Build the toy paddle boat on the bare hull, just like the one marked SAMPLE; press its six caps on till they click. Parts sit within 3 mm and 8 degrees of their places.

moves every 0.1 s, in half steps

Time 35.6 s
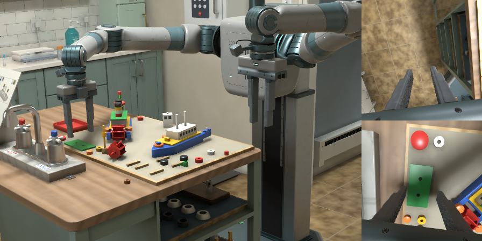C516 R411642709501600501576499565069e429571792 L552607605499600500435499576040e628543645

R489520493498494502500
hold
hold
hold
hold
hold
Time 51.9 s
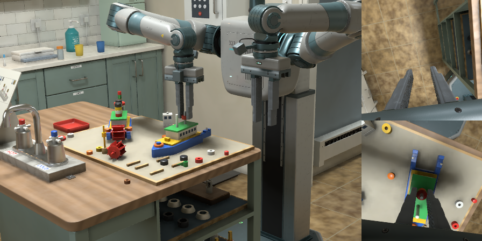C516 R501629707500600500583500444022e446549770 L554605602500600500435500576040e628543645

R502512502
R502512502
R500514502
R500514502
R500514502
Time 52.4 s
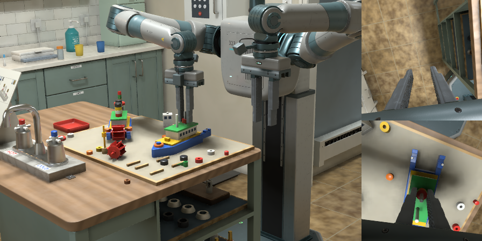C516 R501633707500600500583500444022e446551770 L554605602500600500435500576040e628543645

R500510502
hold
hold
R501502504500500500513
hold
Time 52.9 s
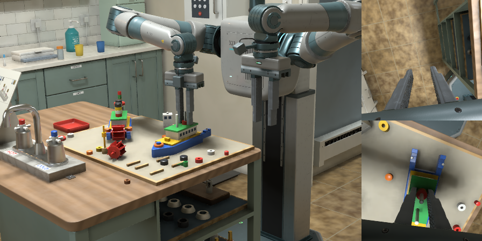C516 R501634707500600500583500444024e446552769 L554605603500600500435500576040e628543645

hold
hold
R500492502
R500468502
R500438502e506464508
R500400502e511442515
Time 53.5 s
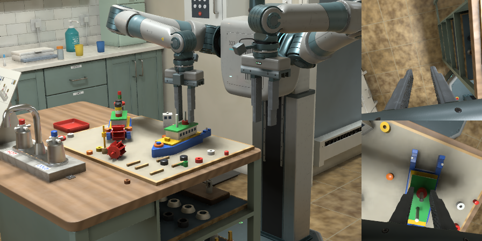C516 R501630707500600500583500444035e446550770 L554606602500600500435500576040e628543645

R500376508500498500500
R497388532500486500500
R494422562500470500500
R489486594500454500500
R486536616500444500500
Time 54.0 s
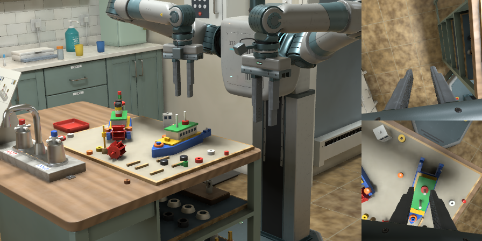C516 R501612712500600500588500453035e444540779 L554606602500600500435500576040e628543645

R486572626500440500500
R487582628502438500500e441556569
R487584628502436500500
R488582624502438500500
R490570608502448500500
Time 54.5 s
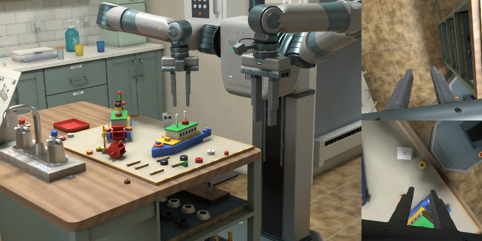C516 R498626738500600499600500496035e432551794 L554606602500600500435500576040e628543645

R493554587502460500500
R496532552502476500500
hold
hold
hold
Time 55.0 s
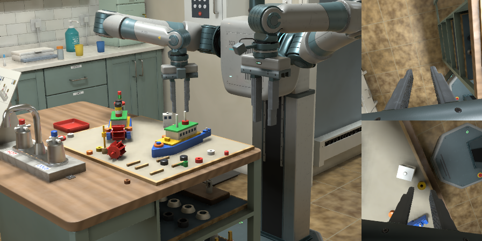C516 R497636752500600500598500519035e429557800 L554605602500600500435500576040e628543645

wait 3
R499498504
hold
hold
R500512502
R500530502
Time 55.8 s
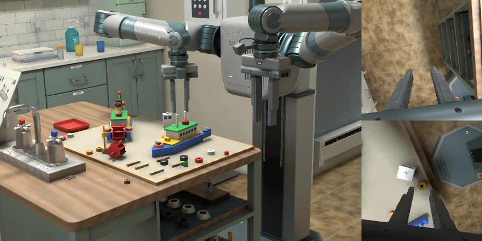C516 R497636752499600500598500519035e429557800 L554605603500600500435500576040e628543645

R502560502
R502580502
R502578502
R502558502
R499530504498500500500
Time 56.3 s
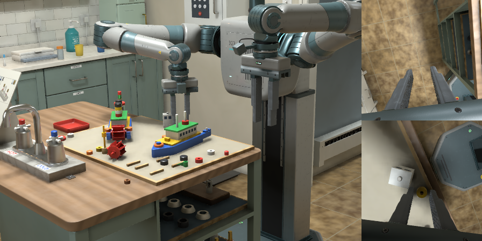C516 R497650752500600501598500519035e428568797 L554606602500600500435500576040e628543645

hold
R499502504
hold
hold
R502498502500500500465
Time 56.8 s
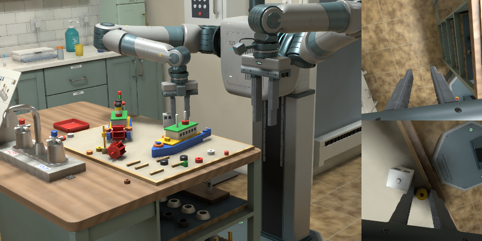C516 R497652752500600500598500519035e427570798 L554605602500600500435500576040e628543645

hold
hold
hold
R500484502
R500460502
R498424498e506440510
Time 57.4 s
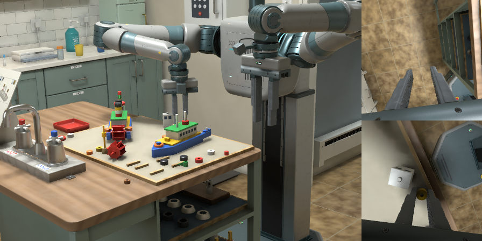C516 R497649752500600500598500519023e427568798 L554606602500600500435500576040e628543645

R501394488e510418510
R499386461500502500500
R499404422
R496428388500504500500
R496444370500506500500
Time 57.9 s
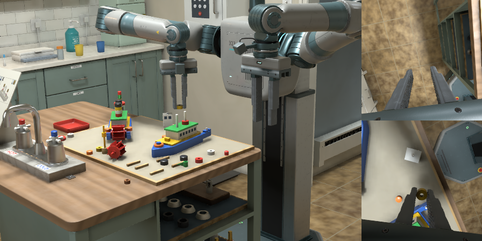C516 R496629741500600501598500518023e432553794 L554605603500600500435500576040e628543645

R496450364498508500500
R496452364
R496458362498506502500
R495468359498506502500e557492410
R495482370498506502500e556500416
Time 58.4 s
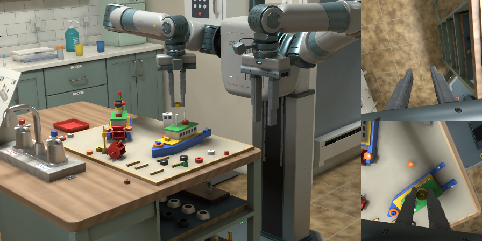C516 R495619708501600501599499512023e442550776 L554605603500600500435500576040e628543645

R496492390498506502500e548502433
R496498425
hold
R498498489
hold
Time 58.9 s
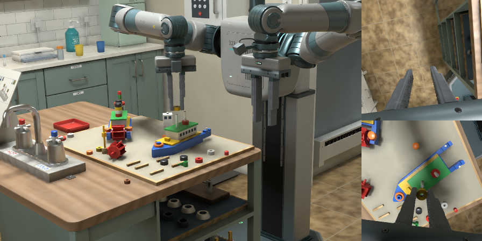C516 R495619695500600501599500510023e449550767 L554606602500600500435500576040e628543645

hold
hold
R499500504
R498504508
R500508510
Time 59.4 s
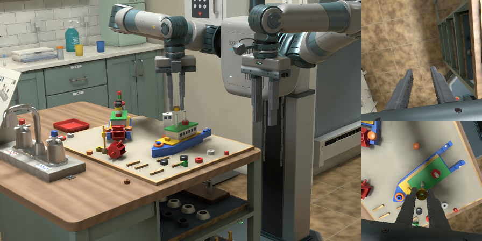C516 R495619695500600500599500510023e448550767 L554606602500600500435500576040e628543645

R499510512
R499510512
R499508512
R499508512
R500510510
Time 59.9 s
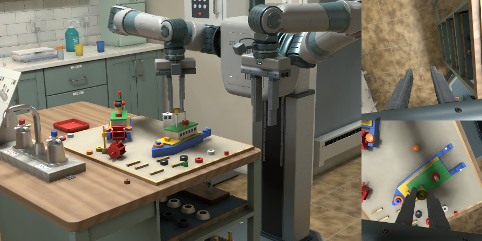C516 R494622698500600500599500510023e447551768 L554605602500600500435500576040e628543645

R499512506
R499512504
R500512502
R502512502
R501516504
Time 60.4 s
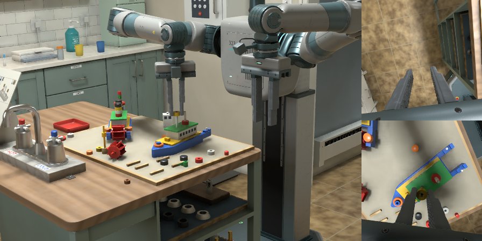C516 R494624698500600500599500510023e447553768 L554605603500600500435500576040e628543645

R499516504
R499514504
R499512504
R499512504
R499512504
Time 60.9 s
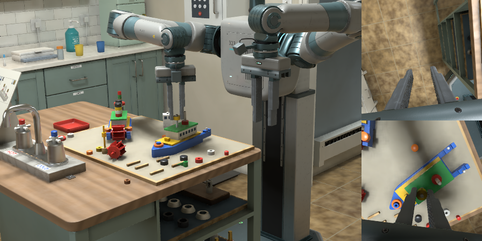C516 R494628698500600500599500510023e446555768 L554606602500600500435500576040e628543645

R499512504
R499514504
R499514504
R502514502
R499514504
